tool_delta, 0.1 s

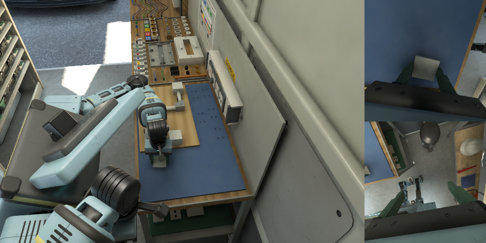R -123 670 267, 0 100 0, 14 0 -99, 110. L -93 979 702, 0 100 0, -100 0 1, 57. Base. Camera 1009, 0 72 69, 100 -1 0

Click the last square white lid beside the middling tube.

L499500486500500500490 B500500500
